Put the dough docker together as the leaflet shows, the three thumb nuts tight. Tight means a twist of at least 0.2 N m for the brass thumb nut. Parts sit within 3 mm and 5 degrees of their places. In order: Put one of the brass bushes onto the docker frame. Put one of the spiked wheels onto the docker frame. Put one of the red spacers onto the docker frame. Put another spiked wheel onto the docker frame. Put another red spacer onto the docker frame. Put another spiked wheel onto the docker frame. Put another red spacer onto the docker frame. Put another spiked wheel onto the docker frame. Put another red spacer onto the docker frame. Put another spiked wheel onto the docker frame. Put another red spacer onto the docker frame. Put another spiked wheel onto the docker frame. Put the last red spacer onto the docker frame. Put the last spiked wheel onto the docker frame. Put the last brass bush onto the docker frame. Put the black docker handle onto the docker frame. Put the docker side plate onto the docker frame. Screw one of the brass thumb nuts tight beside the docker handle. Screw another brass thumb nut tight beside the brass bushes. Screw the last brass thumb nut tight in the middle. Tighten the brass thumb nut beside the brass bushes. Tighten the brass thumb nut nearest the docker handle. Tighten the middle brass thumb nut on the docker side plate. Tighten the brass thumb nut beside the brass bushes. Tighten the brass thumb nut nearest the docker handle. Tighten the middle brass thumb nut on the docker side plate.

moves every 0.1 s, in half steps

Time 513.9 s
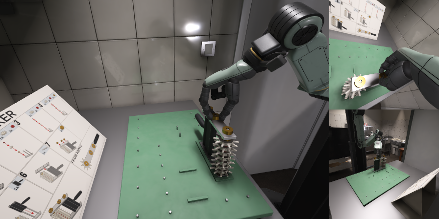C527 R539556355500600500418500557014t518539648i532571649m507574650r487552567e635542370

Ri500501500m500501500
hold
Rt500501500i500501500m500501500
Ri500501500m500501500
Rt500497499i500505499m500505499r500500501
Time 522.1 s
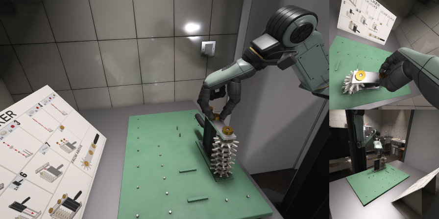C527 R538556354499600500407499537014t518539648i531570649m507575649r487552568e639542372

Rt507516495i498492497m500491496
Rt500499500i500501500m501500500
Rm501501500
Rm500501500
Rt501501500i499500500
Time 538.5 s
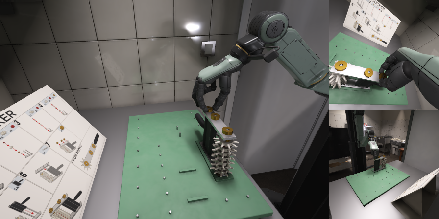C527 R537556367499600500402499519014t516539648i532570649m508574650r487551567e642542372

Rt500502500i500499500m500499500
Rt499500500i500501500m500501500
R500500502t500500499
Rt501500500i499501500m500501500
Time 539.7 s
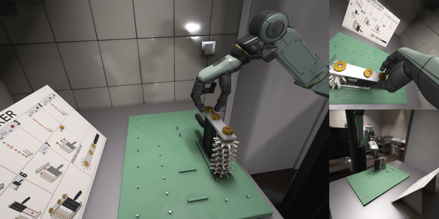C527 R537556367499600500402499520028t519533649i531581650m508580650r487548578e641542372

Ri500499500
hold
R500490500t500497500i500502500m500503500
R500468498
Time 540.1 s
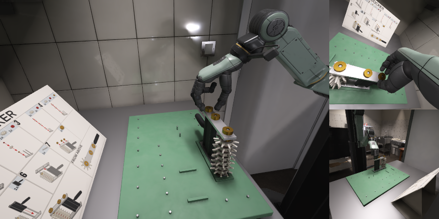C527 R537554367500600500402500521030t519531648i531581650m508581650r487548579e641542372

R500458492500494500500
R502468478500480500500
R504484470500470498500
R504494468500466500500
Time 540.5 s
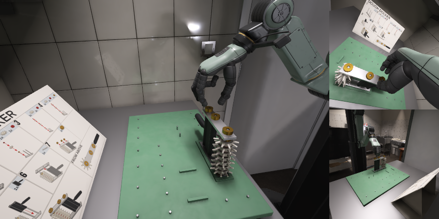C527 R537548363500600500400500508033t519530648i531582650m508583650r487548579e637542372

R504504470500464500500
R504510470498464498500
R504512474498466498500
R502516482498470500500
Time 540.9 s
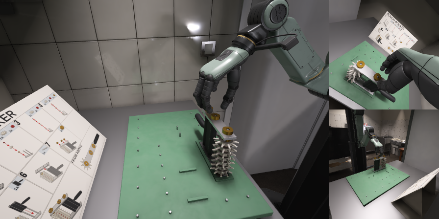C527 R538550357500600500402500481033t519530648i531582650m508583650r487548579e637542372

R502516488500478500500
R502512494500488500500
R500506498
hold
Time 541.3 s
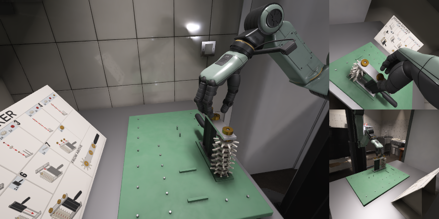C527 R539552355500600500405500470033t519530648i531582650m508583650r487548579e638542372

R500500500
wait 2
R500504498500498500500t500502500i500498500m500498500
R500508498t501507499m500497499r500500499
R500510500t500501500i500500501m500499500r500501500
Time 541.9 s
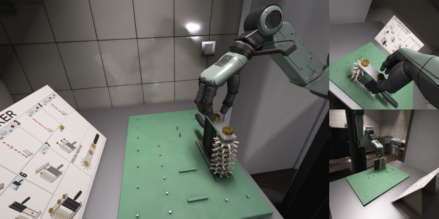C527 R539553355500600500405500469031t519531648i531581650m508582650r487548579e638542372

R500512500500498500500t500503500i500499500m500498500
R500510498t500498501m500500501r500500501
R500506498
hold
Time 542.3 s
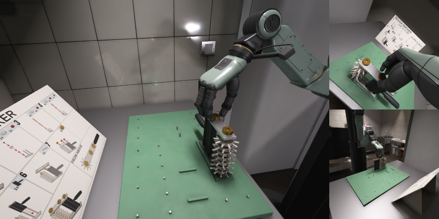C527 R539555355500600500405500468028t520533649i531580650m508580650r487549580e639542372

hold
Rm500500499
hold
Rt500503500i500499500m500497500
Rt500506500i500496500m500496500
R500502502i500496500m500495500
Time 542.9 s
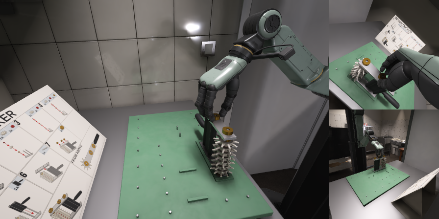C527 R539555355500600500405500468023t520535649i531578650m508577650r487548580e639542372

Rt500501500i500496500m500495500
R500500500498502500500i500496500m500495500
Ri500498500m501500500
R500500500500502500500t501516496i499496499m500495498r500500498
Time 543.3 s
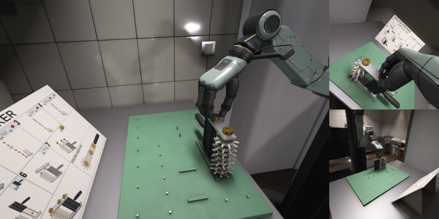C527 R538556355500600499405500469021t520535649i531575650m508575650r487548580e640542372

R500500500502506500500t503529490i498490496m499489494r500500496
R500500500500508500500t504537485i498485494m499484492
R500500500500512500500i498484494r500500496
R500498500500516500500m499483492r500500497
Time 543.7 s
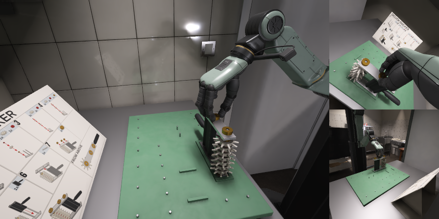C527 R539556355500600500403500475016t519539648i531574649m508574650r487548576e640542372

R500498500500518500500t505534486r500500497
R500498500500518500500r500500497
R500498500500514500500
R498498502500508502500t507534486r500501497
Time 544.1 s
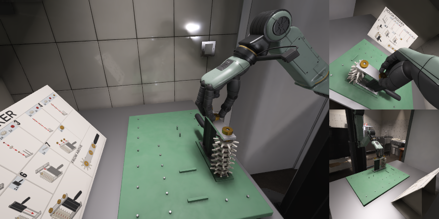C527 R539556355500600499401500488016t517539648i531573649m507575650r487549572e641542372

R498500502500506500500
R500500502500506500500
R500498502500506500500r500501498
R500498502500508500500
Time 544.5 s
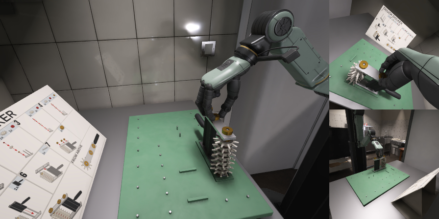C527 R539556355500600499400500492016t518539648i531573649m507575650r487550569e642542372

R500500502500508500500
R500498500500506500500t508534486m500482492r499502499
R500498500500506500500
R498500500500506500500
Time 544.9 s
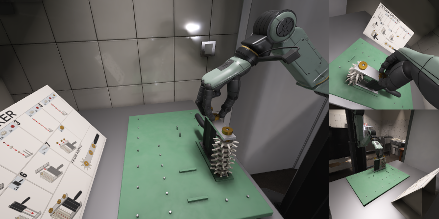C527 R539556355500600499400500496016t518539648i531573649m508575650r486552567e642542372

R500498500500506500500
R500498502500506500500
R500498502500508500500
R500498502500508500500
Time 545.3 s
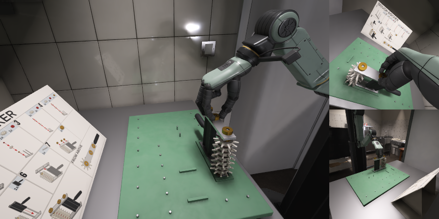C527 R539556355500600500400500501015t520539648i531572649m508575650r486552567e642542372

R500498502500506500500
R500498502500506500500
R500498502500506500500
R500498502500508500500
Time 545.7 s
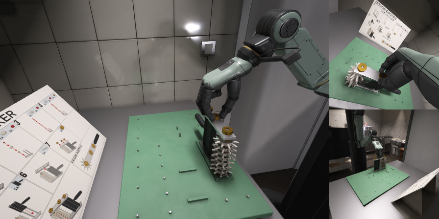C527 R539556355500600500400500505015t520539648i531572649m508575650r486552567e642542372

R500500502500512500500
R500500502500516500500m499481491
R500498502500514500500
R500498502500510500500
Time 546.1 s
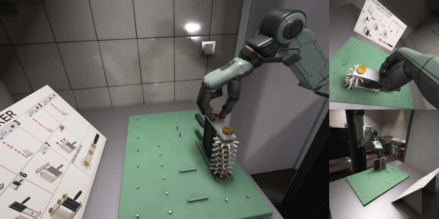C527 R539556354499600500401499513015t518539648i531571649m508576650r486552567e642542372

R500498502500508500500
R500498502500506498500t509533486
R500498502500506498500
R498498502500508500500
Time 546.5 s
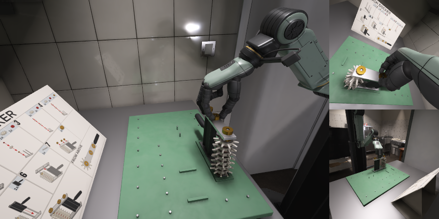C527 R539556354500600500402500519014t518540648i531571649m508575650r486552567e641542372

R500498502500508500500
R500500502500508500500
R500498502500506500500
hold
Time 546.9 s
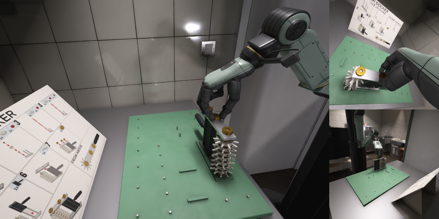C527 R539556354500600500403500522014t518540648i532571649m508575650r486552567e641542372

hold
R498498502500502500500t507525491i497491497m499485493
Rt503509498i499497499m500495498
Rt500499500i500501500m500501500
hold
R500500502i500501500m500501500
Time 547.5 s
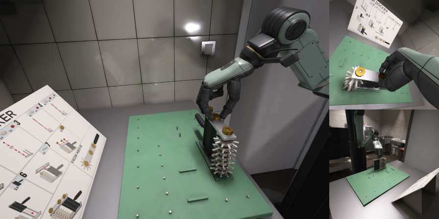C527 R539556355500600500403500523019t518537649i532574649m508577650r486552567e640542372

Rt501501500m500501500
Rt501499500i500503500m500503500
Rt501497499i500504500m500504500
Ri500504500m500502500
Ri500501500
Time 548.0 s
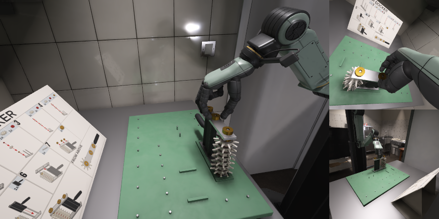C527 R539556355500600500403500523026t519534648i532578649m508580650r486552567e640542372

Rt500498500i499501500r500498505
Rt500499501r501497508
Ri499502501r501497508
Rt501500501r500499506
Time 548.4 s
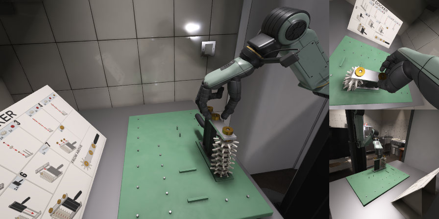C527 R539556355500600500403500523028t519533649i531579650m508580650r487549576e640542372

Rr500500504
Rr500500503
R500500500500498500500
R500500500500494500500
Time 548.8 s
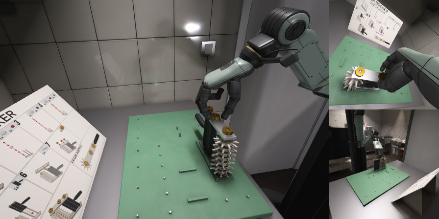C527 R539556355500600500403500523028t519533649i531580650m508580650r487549579e640542372

R500498500500486500500
R500498500500476500500
R500500502500472500500
R500500500500476500500
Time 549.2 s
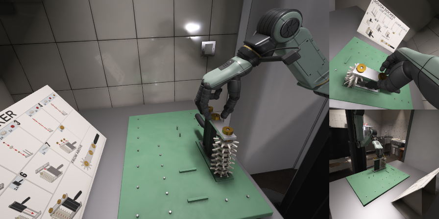C527 R538555355500600500400500505028t519533649i531580650m508580650r487549579e641542372

R500500500500486500500
hold
hold
Rt500502500i500498500m500498500
Rt500506500i500494500m500495500
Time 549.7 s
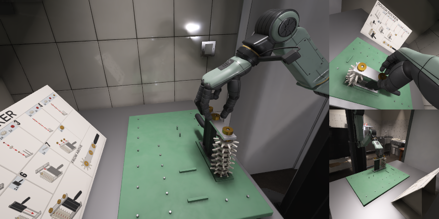C527 R538555355500600500400500501026t520534649i531578650m508579650r487549579e641542372

Rm500495500
R500502500498502500500t500505500i500494500m500495500
Rt500500499i500494500m500499500
R500502500500504500500t501507498i499497499m500497499
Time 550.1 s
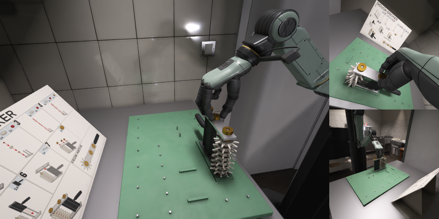C527 R538556355500600499400500502019t519536649i531572651m508576650r487549579e642542372

R500502500502506500500t502521494i498492497m499491496r500500498
R500500500500508500500t503532488i497487494m499485493r500500496
R500500502500512500500t503526491i498489496m499488495
R500500502500516500500i498488496m500488495r500500497
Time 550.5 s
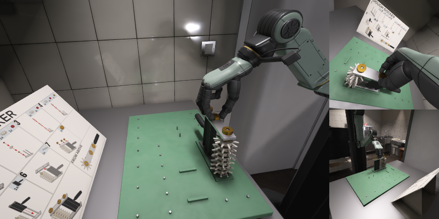C527 R539556355500600500400500510015t519539648i531573650m507574650r487549576e642542372

R500498502500518500500t503526491i498487496m500487495r500500497
R498498502500518500500t504529489i498485495m500485494r500500497
R498498502500514500500t505531488i497484494m499484493r500501497
R500498502500508500500t506534486i496484493m499483492r500501497
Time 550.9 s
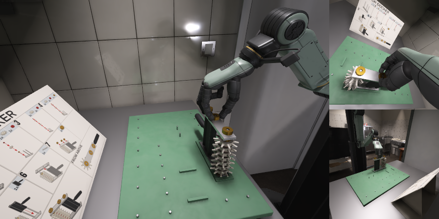C527 R539556355500600499402500520014t517539648i532571650m508574650r487549572e641542372

R500498502500506500500t507534486r500501497
R500498502500506500500i497484494r500501497
R500500502500500500500t508534486
hold
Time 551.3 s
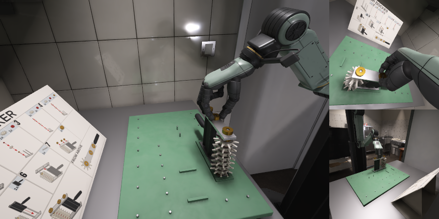C527 R539556355500600500403500522014t517539648i532571650m508574650r487550569e641542372

R500500502500498500500t508534486r500501499
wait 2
Rt506526491i497488496m499487495
Rt502509498i499496499m500496499
Rt500499500i500501500m500501500
hold
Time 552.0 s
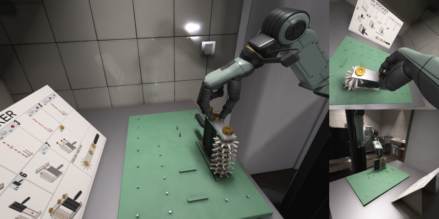C527 R539556355500600500402500522016t517538649i532572650m508575650r487551568e641542372

R500500500i500501500
Rt500500499i500501500m500501500
Rt500498500i500503500m500503500
Rt501495500i499506500m500506500r500499504
Ri498506500r500499506
